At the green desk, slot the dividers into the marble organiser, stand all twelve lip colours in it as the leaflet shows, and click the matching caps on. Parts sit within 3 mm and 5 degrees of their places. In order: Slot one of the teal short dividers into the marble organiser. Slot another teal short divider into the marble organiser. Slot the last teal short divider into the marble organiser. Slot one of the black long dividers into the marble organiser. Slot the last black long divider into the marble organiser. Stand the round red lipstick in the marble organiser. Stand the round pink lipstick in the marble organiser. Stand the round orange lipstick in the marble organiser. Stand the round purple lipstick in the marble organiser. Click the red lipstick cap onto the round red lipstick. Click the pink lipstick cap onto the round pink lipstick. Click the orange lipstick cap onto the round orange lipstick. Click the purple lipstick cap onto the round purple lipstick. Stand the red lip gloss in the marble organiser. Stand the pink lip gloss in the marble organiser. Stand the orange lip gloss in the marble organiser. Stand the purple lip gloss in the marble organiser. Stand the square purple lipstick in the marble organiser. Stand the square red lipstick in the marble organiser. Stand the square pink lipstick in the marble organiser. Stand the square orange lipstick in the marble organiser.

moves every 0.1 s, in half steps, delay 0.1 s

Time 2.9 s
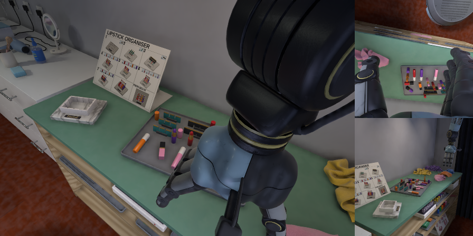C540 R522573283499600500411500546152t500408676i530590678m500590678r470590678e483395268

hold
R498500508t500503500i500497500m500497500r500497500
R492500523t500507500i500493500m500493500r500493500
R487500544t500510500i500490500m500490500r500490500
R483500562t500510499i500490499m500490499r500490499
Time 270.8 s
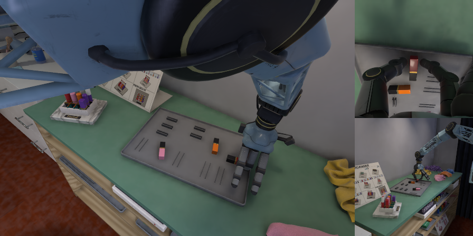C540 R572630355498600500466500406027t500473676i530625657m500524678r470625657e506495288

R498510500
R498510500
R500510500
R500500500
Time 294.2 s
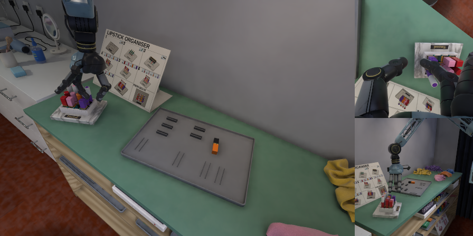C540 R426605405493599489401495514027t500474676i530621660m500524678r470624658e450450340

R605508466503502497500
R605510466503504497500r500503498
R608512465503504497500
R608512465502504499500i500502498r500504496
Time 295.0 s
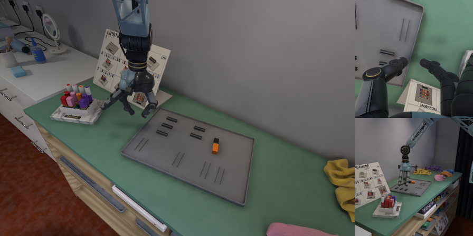C540 R473611390496600494402497519027t500474676i530623659m500524678r470625657e470452321

R608514465505504497500
R606514464505504497500
R605516466503504497500
R603516466503502497500
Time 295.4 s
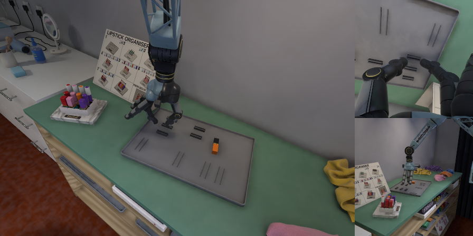C540 R496614382497600497402498521027t500474676i530623659m500524678r470625657e480457311

R603516466505502497500
R605516466
R605518466502504499500
R605520466503504497500
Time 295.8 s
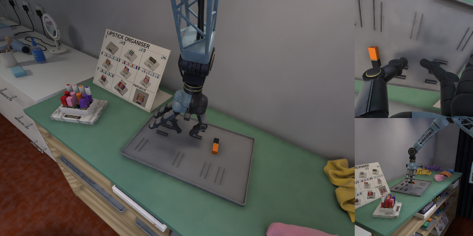C540 R519617375498600499403498523027t500474676i530623659m500524678r470625657e489464302

R601522465503502497500
R596522468503502497500
R578524474502502499500
R552524482
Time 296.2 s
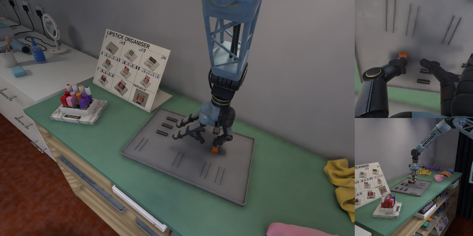C540 R541622367499600501403499525027t500474676i530623659m500524678r470625657e497474294

R527518492
hold
hold
hold
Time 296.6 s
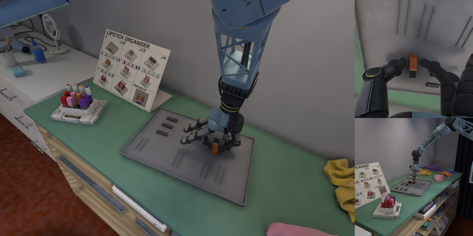C540 R546625366499600502403498525027t500474676i530623659m500524678r470625657e500479292

R500500500
R500502500
R501506502502502499500
R501508506
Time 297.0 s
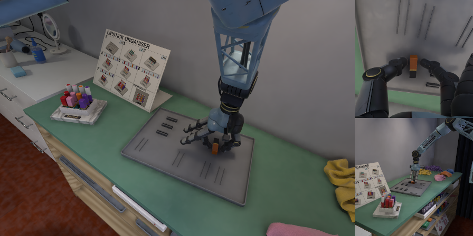C540 R546626366499600502403499525027t500474676i530623659m500524678r470625657e500479292

R501510506
R499510504
R500512502
R500510500
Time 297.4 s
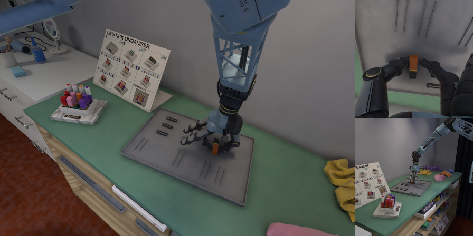C540 R546628367500600503403499526027t500474676i530623659m500524678r470625657e500481293

R500510500
R500510500
R500512500
R500510502
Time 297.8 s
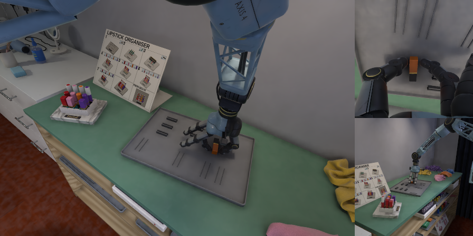C540 R546631367500600503403499526027t500474676i530623659m500524678r470625657e501482293

R500510502
R500510500
R500512500
R500500500
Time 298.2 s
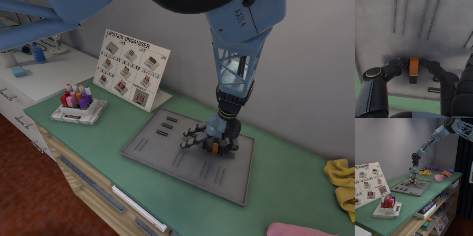C540 R547632367500600503403499526027t500474675i530623659m500524678r470625657e501484294

hold
R498500500
hold
hold
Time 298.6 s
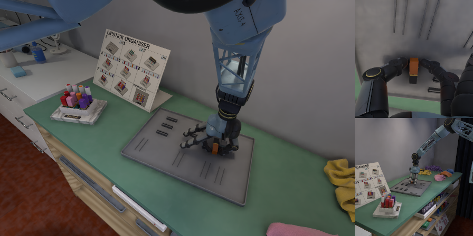C540 R546632367500600503403499526027t500474676i530623659m500524678r470625657e501484294

hold
Rt500501500i500502498m500499500
Rt500504500m500496500
hold
Rt500505500m500496500
Rt500505500m500496500
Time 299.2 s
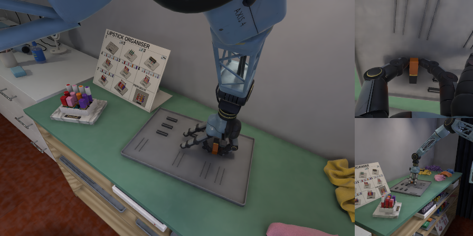C540 R547632367500600503403499526022t500476676i530622660m500521678r470625657e501484294

Rt500505500m500496500
Rt500501500m500500501
Ri500502498m500499499r500498502
R500500502i500501499r500496503
R501488504r500496504
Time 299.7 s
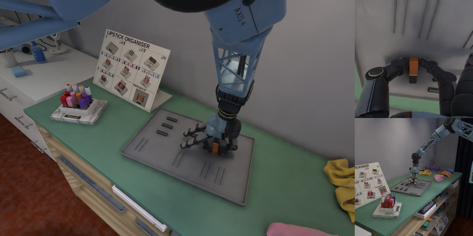C540 R546632367500600503403499526019t500478676i530621660m500520678r470624657e501484294

R502474511t500502499i500501499m500498499r500497503
R505460520m500498500r500498502
R509452531r500499500
R512456544
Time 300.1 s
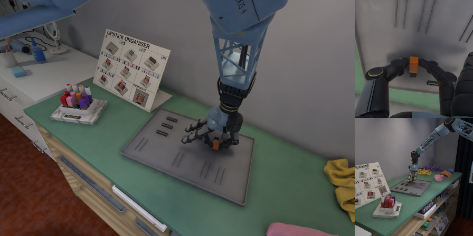C540 R547626370500600503403499526018t500479676i530620662m500520678r470620661e500482294

R514464551i500502498r500499500
R515478555
R515490555
R512498544
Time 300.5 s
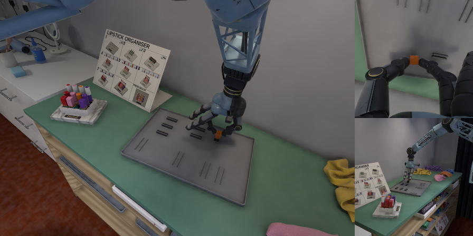C540 R551619382500600503403499526018t500479676i530618663m500520678r470619661e499483299

R507502531
R504502516
hold
hold
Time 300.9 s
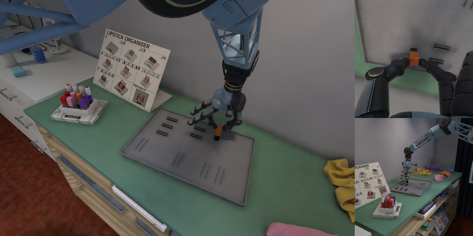C540 R552619387500600502403499526018t500479676i530618663m500520678r470619661e498487305

hold
R496484501500498500500t500503499m500493498r500500501
R485468502500496500500t500507498i500501499m500488496r500497503
R457458508t500509497i500497502m500484494r500492506
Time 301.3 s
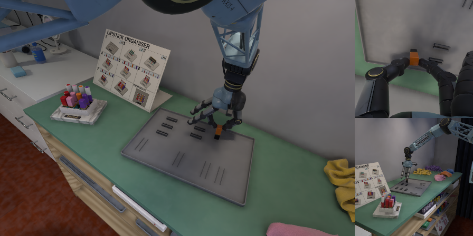C540 R551617387500600503403499525017t500479676i530617663m500519678r470620661e498486304

R427460513500498500500t500510497i500495504
R407466516i500496503r500492505
R399470518500498500500i500497502r500492505
R397474518500496502500r500492505
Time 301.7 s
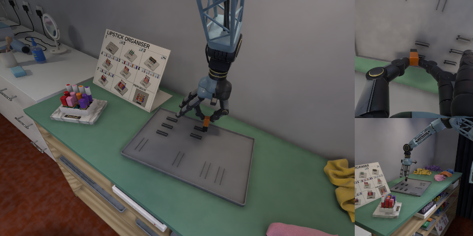C540 R535609390500600503403500523015t500480676i530611668m500518678r470610668e493474304

R395478517i500498501r500492505
R396482520498498501500i500497502r500492505
R394482519498496501500i500497502r500492504
R394482519i500496502
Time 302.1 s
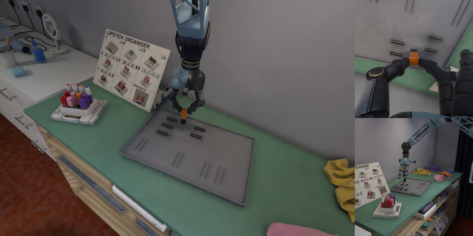C540 R512605394500600502402500521015t500480676i530607670m500518678r470600674e485462308

R395482517499496504500i500498501
R397482518i500498501r500498501
R396484520498498501500i500497502e453466532
R394484519498496501500
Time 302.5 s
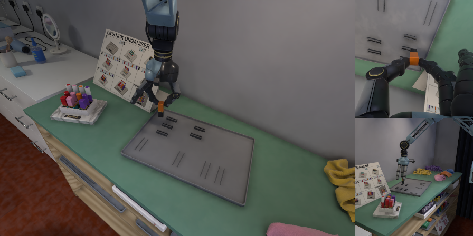C540 R489601398499600502402499519015t500480676i530604672m500518678r470596676e477454313

R392484519498496501500
R395486517498496501500i500500499
R395486517
R394486519500496502500i500500499
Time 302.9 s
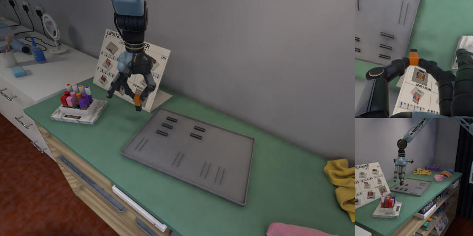C540 R466598403499600500401499516015t500480676i530601674m500518678r470595676e466447320

R394486519i500496502
R397488518500496502500i500494503
R396488520
R394488519498498501500
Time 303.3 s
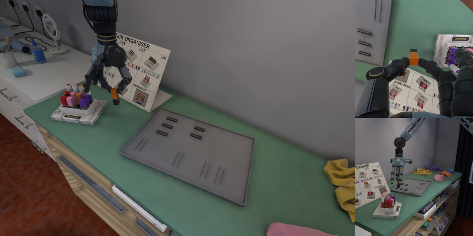C540 R443595407499600500401499514015t500480676i530597675m500518678r470595676e456442326

R392488519498496501500
R394490519
R394490519500498502500
R399494518500498502500
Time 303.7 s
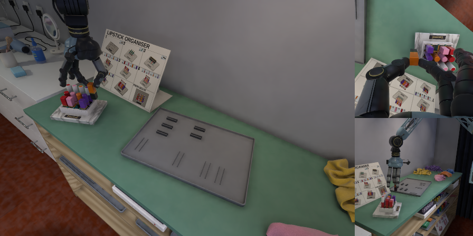C540 R420593411498600499401498512015t500480676i530596676m500518678r470595676e445440334

R410500515500498502500
R436506511
R461510507
R483508504
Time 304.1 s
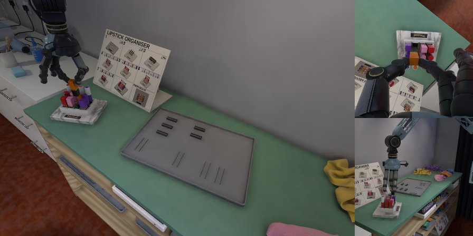C540 R402593414498600499401498511015t500480676i530596676m500518678r470595676e435441340

hold
R500498500
hold
R500500500
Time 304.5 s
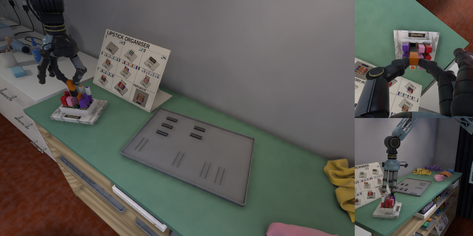C540 R401594414497600499401497511015t500480676i530596676m500518678r470595676e434441342

R500510500496500501500
R500520500492500500500
R501536502492500500500
R501546502
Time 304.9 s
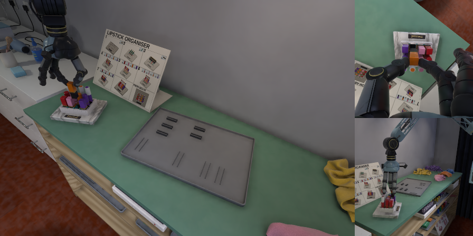C540 R401597415497600495401498511015t500480676i530596676m500518678r470595676e435444344

R502542500
R500534500500500500500
R499528498
R498524500
